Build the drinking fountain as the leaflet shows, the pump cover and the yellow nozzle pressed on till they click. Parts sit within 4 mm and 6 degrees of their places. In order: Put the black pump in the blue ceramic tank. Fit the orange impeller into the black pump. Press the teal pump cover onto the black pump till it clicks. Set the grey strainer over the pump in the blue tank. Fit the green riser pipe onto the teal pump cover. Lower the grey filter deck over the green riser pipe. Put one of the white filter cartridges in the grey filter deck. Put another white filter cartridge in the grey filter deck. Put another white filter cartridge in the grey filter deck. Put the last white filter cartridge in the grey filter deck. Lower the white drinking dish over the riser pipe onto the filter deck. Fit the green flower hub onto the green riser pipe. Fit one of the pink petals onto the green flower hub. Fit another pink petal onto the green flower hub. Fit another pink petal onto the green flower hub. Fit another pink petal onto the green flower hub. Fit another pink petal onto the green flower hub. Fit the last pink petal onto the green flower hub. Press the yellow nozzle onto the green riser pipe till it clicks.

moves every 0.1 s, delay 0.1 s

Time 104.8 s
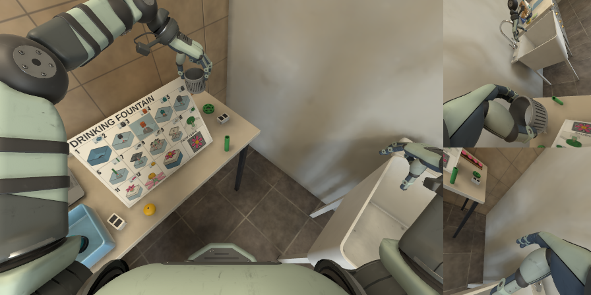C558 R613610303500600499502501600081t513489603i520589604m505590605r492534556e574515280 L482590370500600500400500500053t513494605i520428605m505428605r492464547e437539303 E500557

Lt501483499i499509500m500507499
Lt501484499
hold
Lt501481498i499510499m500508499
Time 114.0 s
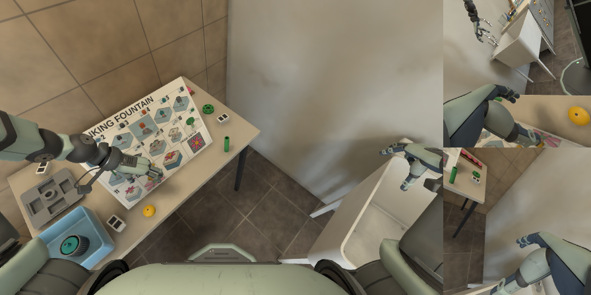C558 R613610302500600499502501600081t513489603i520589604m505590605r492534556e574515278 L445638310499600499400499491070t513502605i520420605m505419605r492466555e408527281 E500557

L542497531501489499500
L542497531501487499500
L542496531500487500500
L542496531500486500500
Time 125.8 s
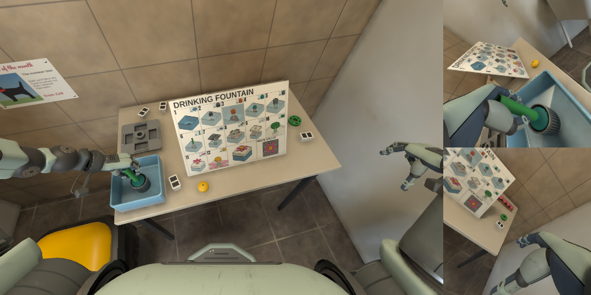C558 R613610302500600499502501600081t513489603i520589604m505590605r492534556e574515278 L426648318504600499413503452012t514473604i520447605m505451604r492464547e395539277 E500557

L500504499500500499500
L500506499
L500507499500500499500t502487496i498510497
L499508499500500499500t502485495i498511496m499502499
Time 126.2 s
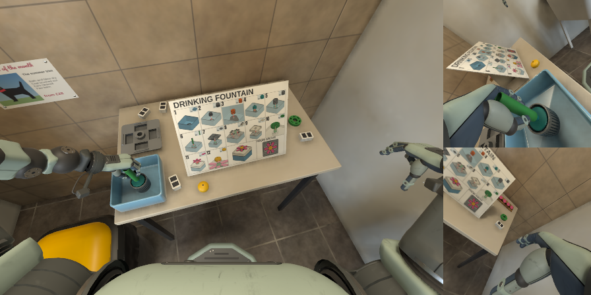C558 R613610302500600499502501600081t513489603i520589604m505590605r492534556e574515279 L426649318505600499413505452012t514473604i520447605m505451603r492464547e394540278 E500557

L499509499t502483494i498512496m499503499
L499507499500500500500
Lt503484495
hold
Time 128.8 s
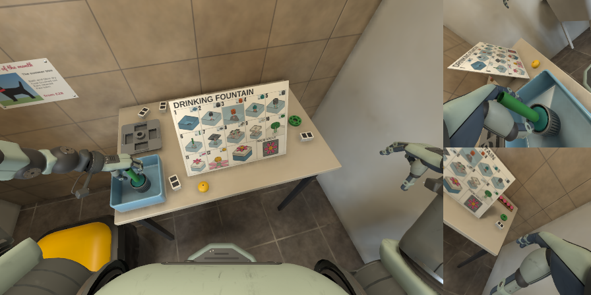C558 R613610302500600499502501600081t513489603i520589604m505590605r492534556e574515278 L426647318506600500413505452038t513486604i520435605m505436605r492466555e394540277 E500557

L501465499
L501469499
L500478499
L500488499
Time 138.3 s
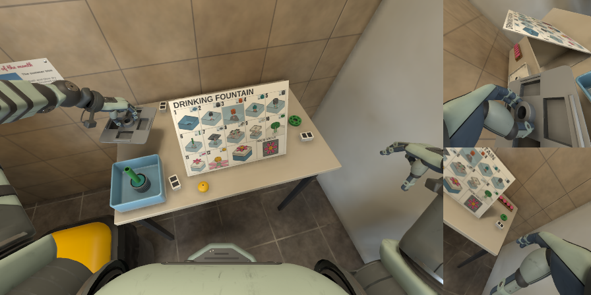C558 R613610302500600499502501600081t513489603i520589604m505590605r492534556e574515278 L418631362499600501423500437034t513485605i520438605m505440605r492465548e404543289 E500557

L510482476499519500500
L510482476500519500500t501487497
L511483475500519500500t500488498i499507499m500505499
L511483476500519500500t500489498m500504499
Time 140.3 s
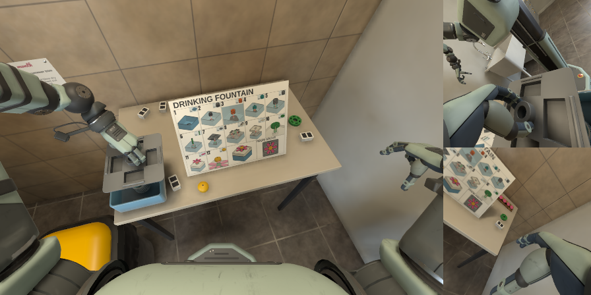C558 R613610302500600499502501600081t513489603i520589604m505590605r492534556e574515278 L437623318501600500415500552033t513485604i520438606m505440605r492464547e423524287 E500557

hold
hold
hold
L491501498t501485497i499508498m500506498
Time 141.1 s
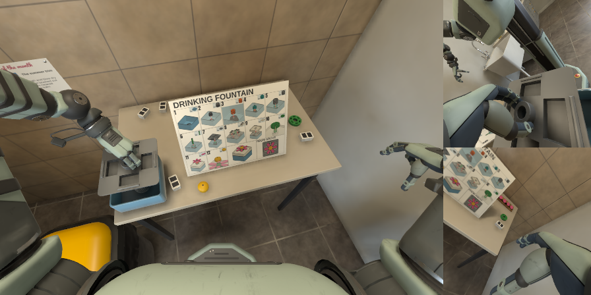C558 R613610302500600499502501600081t513489603i520589604m505590605r492534556e574515278 L431626317499600499414500551033t513485604i520439605m505440605r492464547e421526289 E500557

L493506498t501482496i499510498
L498506499
L500505499t502483497i499509498
L500504499
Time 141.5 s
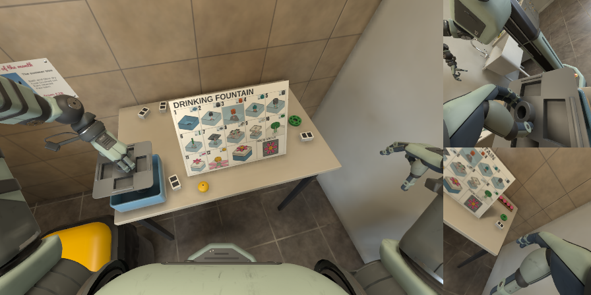C558 R613610302500600499502501600081t513489603i520589604m505590605r492534556e574515278 L427629317499600500414499550033t512485604i520439605m505440605r492464547e419528290 E500557

L500505499t502485497e496504501
hold
hold
Lt502482496i499510498
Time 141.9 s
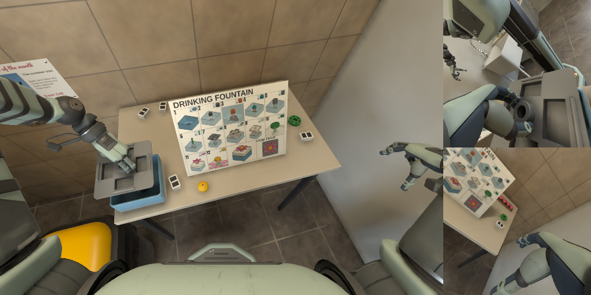C558 R613610302500600500502500600081t513489603i520589604m505590605r492534556e574515279 L427630317499600500414499550033t513485604i520439605m505441605r492464547e418529290 E500557

Lt502478495i499511498m500509498
Lt502476494i499512497m500510497
L499501499t502477494
L500497499t502479495m500509497
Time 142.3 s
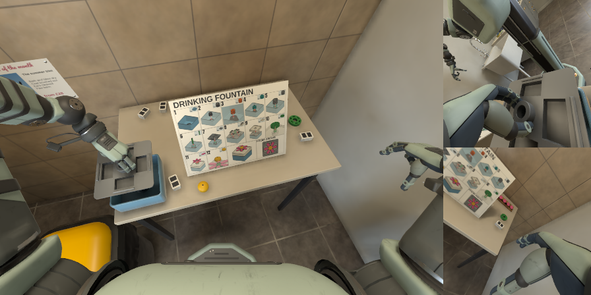C558 R613610302500600499502501600081t513489603i520589604m505590605r492534556e574515279 L427630317499600500414499550032t513484604i520439605m505441605r492464547e418529290 E500557

L500494499500500500500t502480496i498511498m500508498
L500493499t502482496i498510498m499507498
L501494498t501485497i498508498m499506498
Lt501489498i499507498m500505498
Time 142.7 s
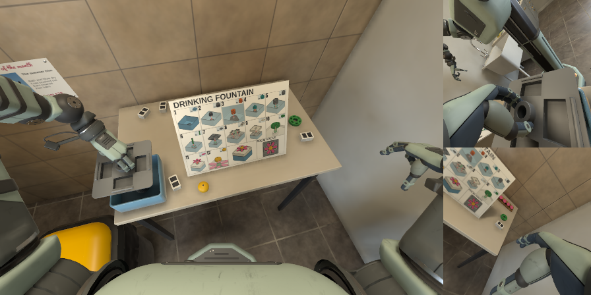C558 R613610302500600499502501600081t513489603i520589604m505590605r492534556e574515278 L427628317499600500414499550032t513484604i520439605m505440605r492464547e419527288 E500557

Lt501491499i499506499m500504499
Lm500503499
Lt501486498i499508499m500505499
L499502499t501484497m500506498
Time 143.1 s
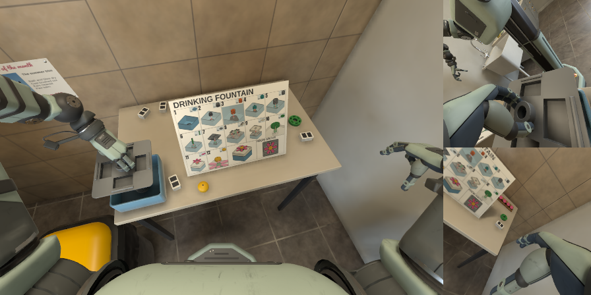C558 R613610302500600499502501600081t513489603i520589604m505590605r492534556e574515278 L427628317499600500414499550034t513485605i520438605m505440605r492464547e419527288 E500557

L499505499500499500500i499509498m500507498
L500506499t501486497m500506498
L500504499t501488498i499508499m500505499
L500504499t501490498i499507499
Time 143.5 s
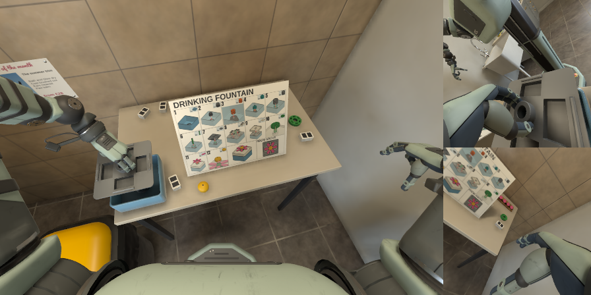C558 R613610302500600499502501600081t513489603i520589604m505590605r492534556e574515278 L427630317499600500413499550033t513485605i520439605m505440605r492464547e419528289 E500557

L500505499t501487498i499508499m500505499
L499505499i499508498m500506499
L499505499500500500500t502484497i499509498m500507498
Lt502483497
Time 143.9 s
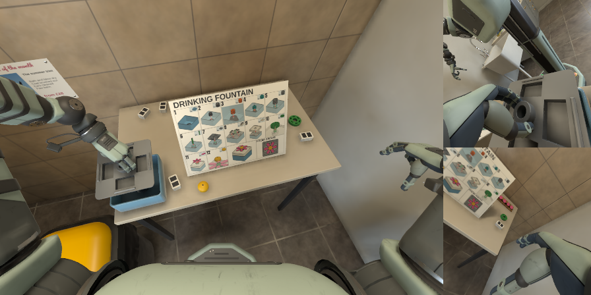C558 R613610302500600500502500600081t513489603i520589604m505590605r492534556e574515279 L427630317498600500413498550033t513485604i520439606m505441605r492464547e418529290 E500557

Li499509498
L499504499t501482496i499510498
L499501499
L500497499
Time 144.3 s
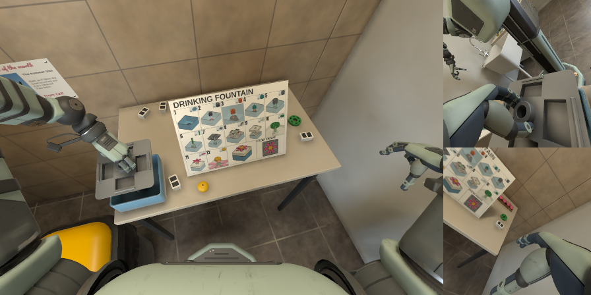C558 R613610302500600499502501600081t513489603i520589604m505590605r492534556e574515279 L427630317498600501413498550032t513485604i520439605m505441605r492464547e419528290 E500557

L500494499500500500500
L500492498
Lt502485497i499509498m500506498
L501497498
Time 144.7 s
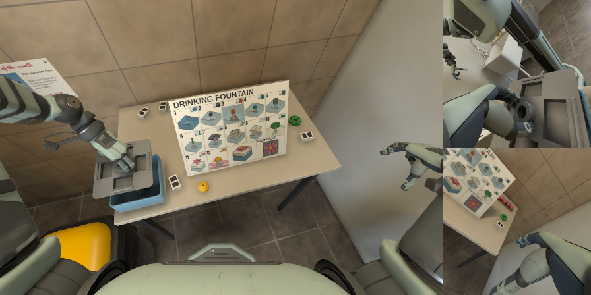C558 R613610302500600499502501600081t513489603i520589604m505590605r492534556e574515278 L427628317498600501413498550032t512485604i520439606m505441605r492464547e419527288 E500557

Lt502486498i499508498
Lt501487498m500505498
hold
Lm500505499
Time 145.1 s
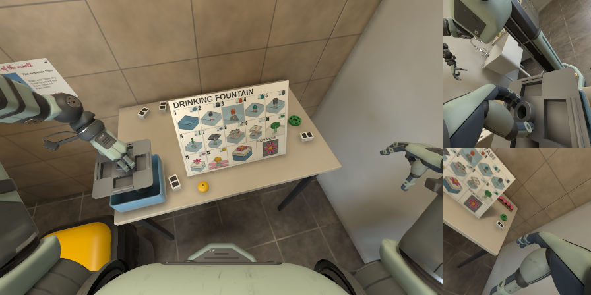C558 R613610302500600499502501600081t513489603i520589604m505590605r492534556e574515278 L427628317498600500413498550033t513485604i520439605m505441605r492464547e419527288 E500557

L500500499
L500502499498499500500t501485498
L500504499497499500500
L499505499t502487498
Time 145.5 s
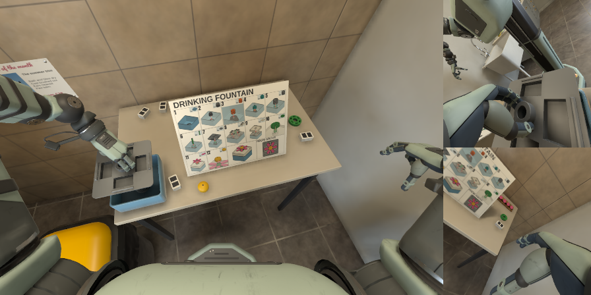C558 R613610302500600499502501600081t513489603i520589604m505590605r492534556e574515278 L427629317498600498413499549033t513485605i520439605m505441605r492464547e419527289 E500557

L499505499t501488498i499507499m500504499
L500505499t501491499i499506499m500503499
L500505499t501492499i499505499
L499505499t501491499i499506499
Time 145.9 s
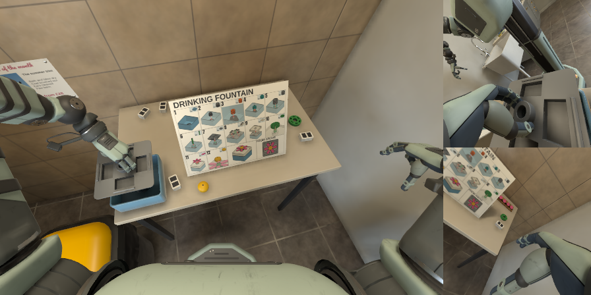C558 R613610302500600500502500600081t513489603i520589604m505590605r492534556e574515279 L427630317498600498413499549033t513485605i520439605m505441605r492464547e418529290 E500557

Lt501488498i499507499m500504499
Lt501484497i499509498m500506498
Lt502481496i499510498m500507498
L499503499
L499499499
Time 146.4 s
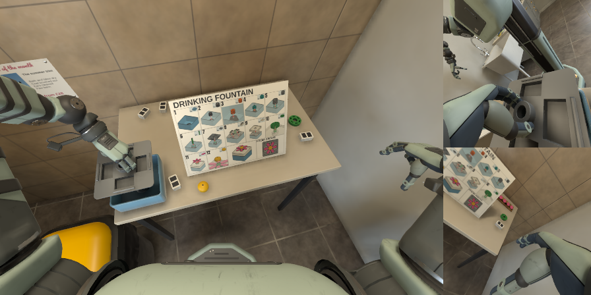C558 R613610302500600499502501600081t513489603i520589604m505590605r492534556e574515279 L427630317498600498413499549033t513485604i520439605m505441605r492464547e418529290 E500557

L500496499
L500493499t501482497
L500492498t501484497m500506498
Lt501485497i498509498
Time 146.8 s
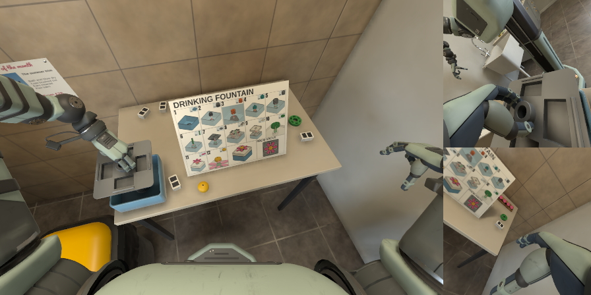C558 R613610302500600499502501600081t513489603i520589604m505590605r492534556e574515278 L427628317498600498413499549032t513485605i520439605m505441605r492464547e419528289 E500557

Lt501488498i499508499m500504499
Lt501490499i499506499
Lt501492499m500503500
Lt501493499i499505499m500502500
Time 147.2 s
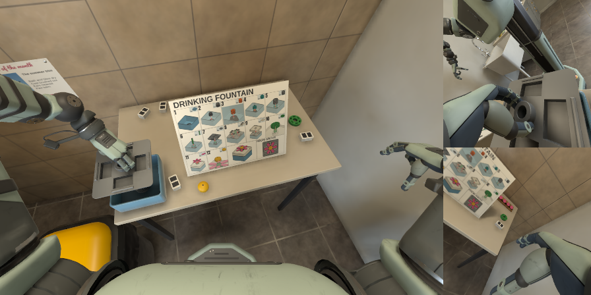C558 R613610302500600499502501600081t513489603i520589604m505590605r492534556e574515278 L427628317498600498413499549033t513485605i520439606m505440605r492464547e419527289 E500557

Lt501494499i499504499r500500501
L500502499500500501500r500501502
L500505499499500501500m500502499
L500505499499499501500t501490499i499505499m500503499
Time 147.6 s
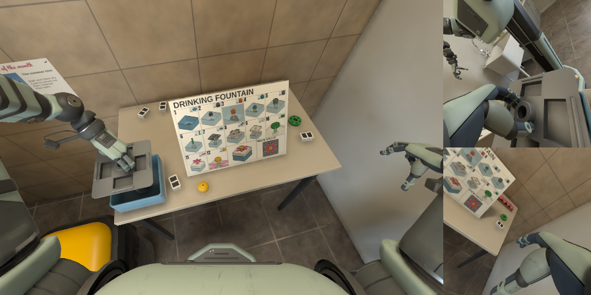C558 R613610302500600499502501600081t513489603i520589604m505590605r492534556e574515278 L427628317497600498413499549034t513486605i520439605m505440606r492464548e419528289 E500557

L500504499t501486497i499507498m500505498
L500504499t501483497i499509498m500506498r500499499
L500505499r500499498
L500505499t501480495i499511498m500508498
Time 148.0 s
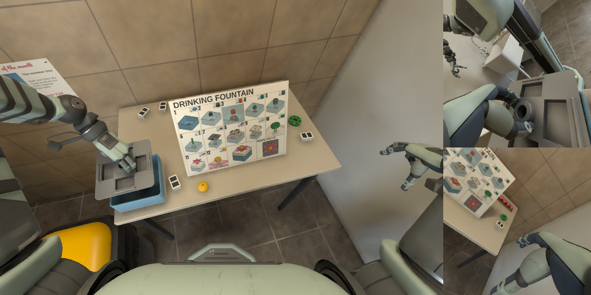C558 R613610302500600499502501600081t513489603i520589604m505590605r492534556e574515278 L427630317497600497412499548033t513485604i520439605m505441605r492465549e419529290 E500557

Lt501478495i499512498
Lm500508498
Lt501479495
L499504499t501482497i499510498m500506499
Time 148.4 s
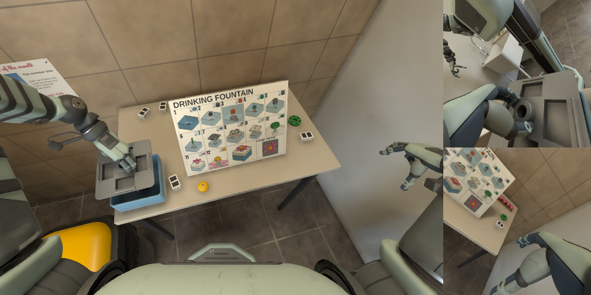C558 R613610302500600499502501600081t513489603i520589604m505590605r492534556e574515279 L427630318496600497412498548032t513485604i520439606m506441604r492464547e419529291 E500557

L499501499t501485497i499508498m500505499
L500497499t500487498
L500494499500501500500t500489499i499506499m500503500
L500492498t501491499
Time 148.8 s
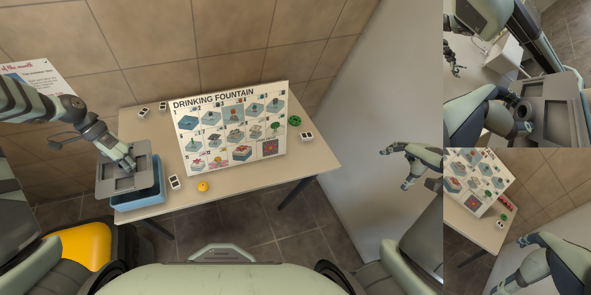C558 R613610302500600499502501600081t513489603i520589604m505590605r492534556e574515278 L427629317496600497412498548033t513485605i520439606m506441605r492464547e419528290 E500557

L501494498i499505499
L501497498t501493499i499505499m500503499
Lt501494499i499504499m500502499r500500501
Lt501495499r500501502
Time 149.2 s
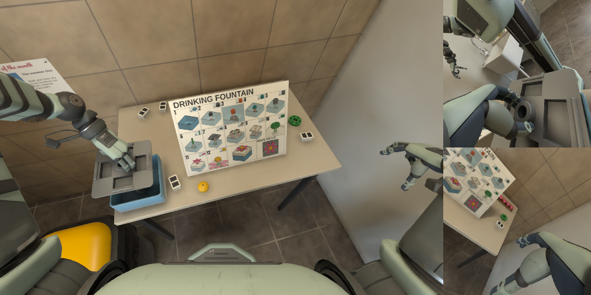C558 R613610302500600499502501600081t513489603i520589604m505590605r492534556e574515278 L427628317496600497413498549034t513485605i520439606m506440606r492464547e420527289 E500557

Lr500501503
Lt501490498i499505499m500503499
L503497499t501485498i499507499m499505499r500500501
L510495499t502479496i499511498m499508498r500499499
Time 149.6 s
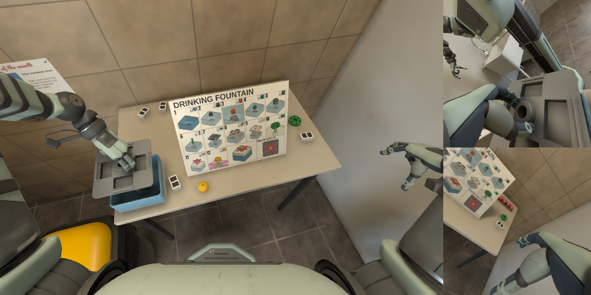C558 R613610302500600499502501600081t513489603i520589604m505590605r492534556e574515278 L427628317496600497413498549034t513486605i520439605m506440605r492465550e420527289 E500557

L519495499t502479495r500499498
L529496499500499500500t501482496
L536497499t501487497i499509498m500506498r500499498
L538498498t500490499i499507499m500504499
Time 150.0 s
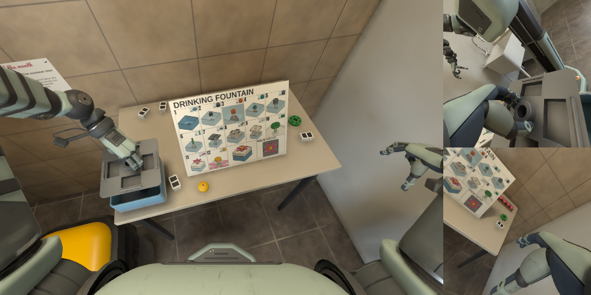C558 R613610302500600499502501600081t513489603i520589604m505590605r492534556e574515278 L435626317496600497413498548032t513484605i520438606m505441605r492464549e423525289 E500557

L534499498499499499500t500493499i499506499m500503499r500500499
L527498499t500494499i499505499m500502499r500501500
L517499499500500499500t501494499i499504499r500501502
L507499499t501495499
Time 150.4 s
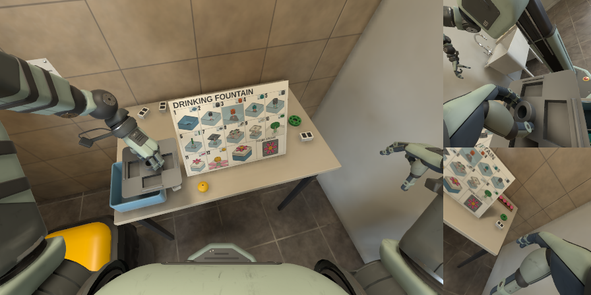C558 R613610302500600499502501600081t513489603i520589604m505590605r492534556e574515278 L450626317496600496412499548034t513486605i520439606m505440605r492464547e429524290 E500557

Lt501491499i500505499r500501502
Lt501486498i499507499m500505499
Lt501480496i499510498m500507498r500500499
Lm500508498
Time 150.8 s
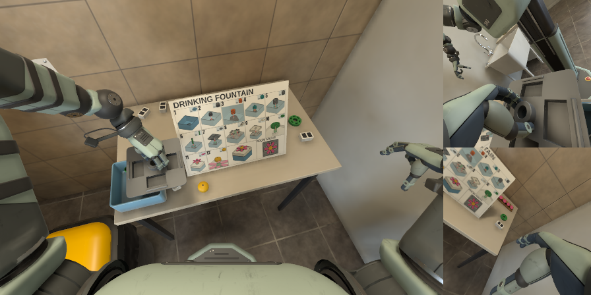C558 R613610302500600499502501600081t513489603i520589604m505590605r492534556e574515278 L452626317497600496412499548033t513485605i520439606m505440605r492465550e430524290 E500557

Lt501484497i499510498m500507498r500499498
Lt502487497i499508498m500506498
Lt501490499i499507499m500504499
Lt501492499i499506499m500503499
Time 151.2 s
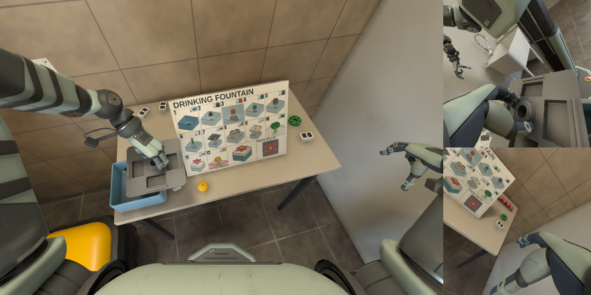C558 R613610302500600499502501600081t513489603i520589604m505590605r492534556e574515278 L452626317497600496412499548032t512485605i520439606m505441605r492464548e429524290 E500557

Lt501492499
Lt501493499i499505499m500502499r500500501
L498499499
L490500499t501494499i500504499r500501502
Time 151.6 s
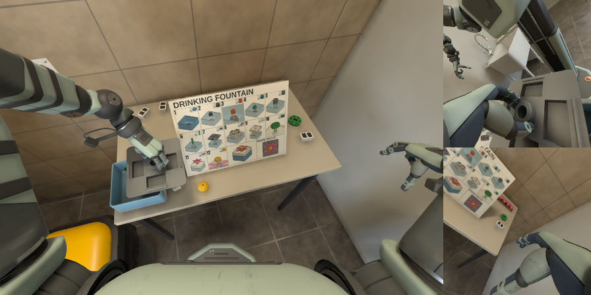C558 R613610302500600499502501600081t513489603i520589604m505590605r492534556e574515278 L452626317497600496412499548033t513486605i520439606m505441605r492464548e429524290 E500557

L482500499t501491499i500505499
L479500499t501488498i499506499m500504499r499500500
L478500499499500500500t501484497i499508498m500506498r500499499
L477501500r500499498
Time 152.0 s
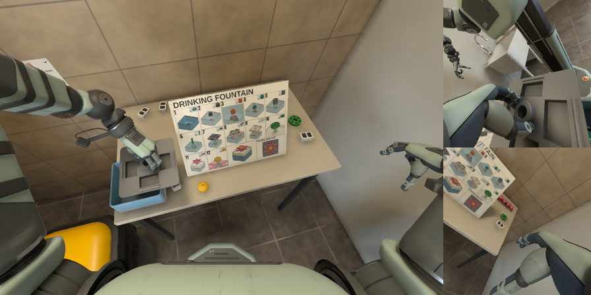C558 R613610302500600499502501600081t513489603i520589604m505590605r492534556e574515278 L445626317497600496412499548033t513485605i520439606m505441605r492465549e427524290 E500557

L477501500t501486498m500505499
L478500499500500501500t501487498
L478500499
L478500499499499501500t501488498
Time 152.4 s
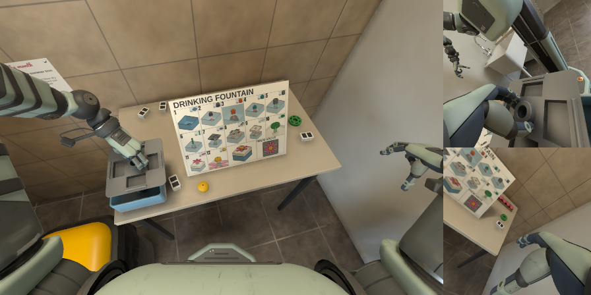C558 R613610302500600499502501600081t513489603i520589604m505590605r492534556e574515278 L435627317497600495412500548033t513485605i520439605m505441605r492464547e423526290 E500557

L480500500t501490498i499507499m500504499
L486503500t501491498i499506499m500503499
L493506499t501492499
L498506499t501490499
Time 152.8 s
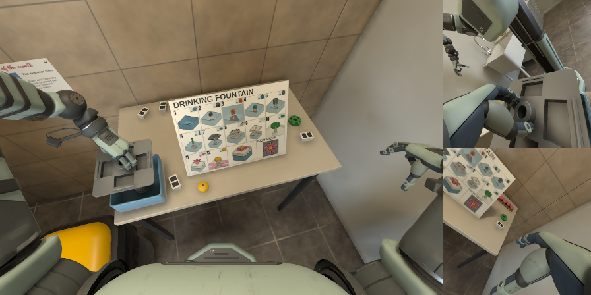C558 R613610302500600499502501600081t513489603i520589604m505590605r492534556e574515278 L427628318496600494412499547033t513485605i520439605m505441605r492464547e419528290 E500557

L500504499t501486498i499508499m500505499
L501504499t502484497i499509498m500506498
L500505499
L499505499500500500500t501486498i499507499m500504499
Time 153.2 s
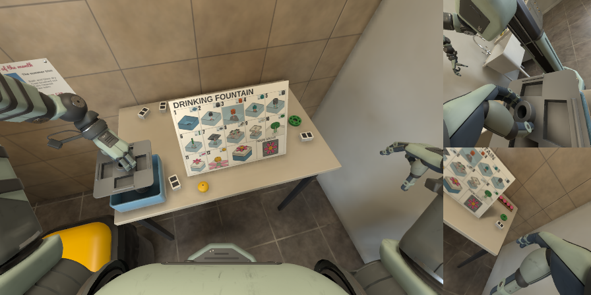C558 R613610302500600499502501600081t513489603i520589604m505590605r492534556e574515278 L427630318496600494412499547033t513485605i520439605m505441605r492464547e419530291 E500557

Lt501487498
Lt501485497i499507499
hold
L500504499
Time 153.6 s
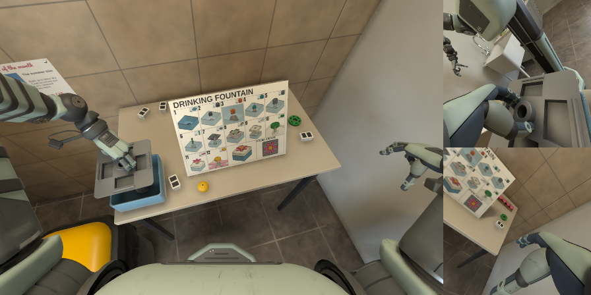C558 R613610302500600499502501600081t513489603i520589604m505590605r492534556e574515279 L426630318497600494412500547032t513485605i520439605m505442604r492464547e418530291 E500557

L499501499
L499497499
L499494499
L500492498
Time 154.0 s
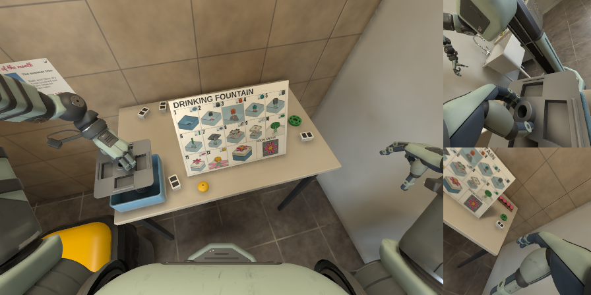C558 R613610302500600499502501600081t513489603i520589604m505590605r492534556e574515278 L427629318496600494412500547033t513485604i520439606m505441605r492464547e419530291 E500557

Lt501488498
Lt501489498
Li499507498m500504499
Lt500490499
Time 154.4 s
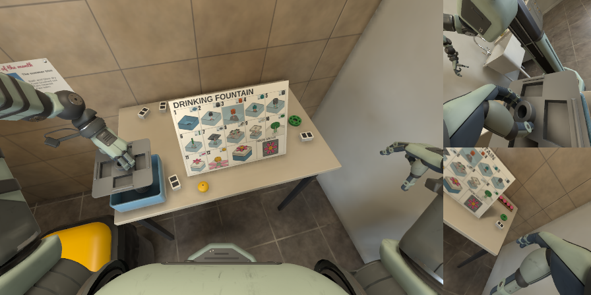C558 R613610302500600499502501600081t513489603i520589604m505590605r492534556e574515278 L427628318496600494412499547033t513485604i520439606m505441605r492464547e419528290 E500557

Li499506499m501503500
L501501499499500500500t501487498i499508499m500504499
L501504499t502485498m500505499
L501505500499500500500t502488498
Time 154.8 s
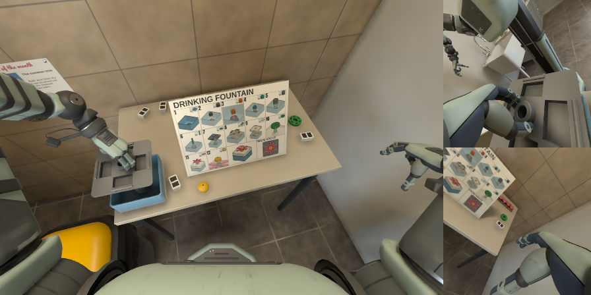C558 R613610302500600499502501600081t513489603i520589604m505590605r492534556e574515278 L427628318496600493412500547033t512485605i520439606m505440605r492464547e419529290 E500557

L501504500t501491499i499506499m500503499
Lt501493499
L501500499t500494499i499505499m500502499r500500501
L501499499t500495499i500504499r500501502
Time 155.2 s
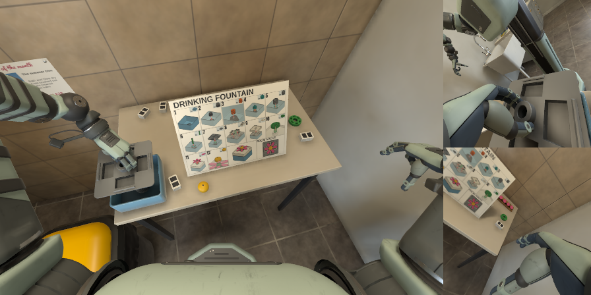C558 R613610302500600499502501600081t513489603i520589604m505590605r492534556e574515278 L427630318496600492412500547033t513485605i520439606m505441605r492464547e419531291 E500557

L500499500t500495499m500501499r500501503
L499499500t501493499m500502500
L498499499t501488498i499506499m500503499
L498499498t502483497i499508498m500506498r500500499
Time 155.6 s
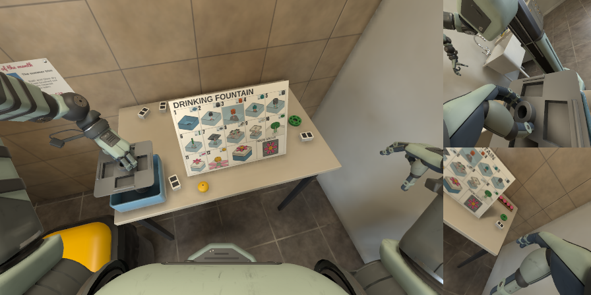C558 R613610302500600499502501600081t513489603i520589604m505590605r492534556e574515278 L427630318496600493412500547034t512486605i520439605m505440605r492465550e419531291 E500557

Lt502482496i499510498m500507498r500499498
L500500497t502484497i499509498
Lt502485497m500506498r500499498
L501499498t501487498m500505499
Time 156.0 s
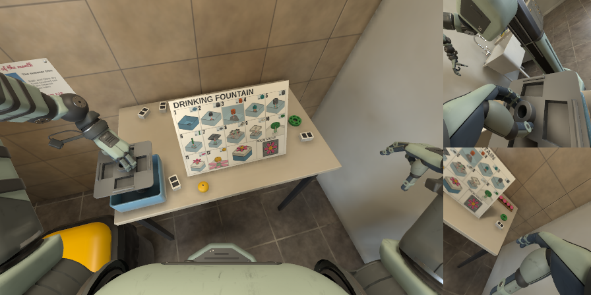C558 R613610302500600499502501600081t513489603i520589604m505590605r492534556e574515278 L427630318496600493412500547032t513485604i521439605m505441605r492464548e419531291 E500557

L501499498t501488498i498507499
L501499498t501489498m500504499r500500499
L501499499t501490499i499506499
Lt501491499m500503499
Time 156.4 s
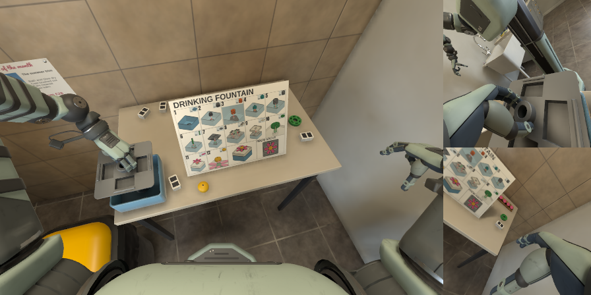C558 R613610302500600499502501600081t513489603i520589604m505590605r492534556e574515278 L427630318496600493412500547033t513485605i520439606m505441605r492464547e419531291 E500557

L500500500t501492499i500506499r500500501
Lt501493499i499505499m500502499
L499499499t501494499r500501502
Lr500501502
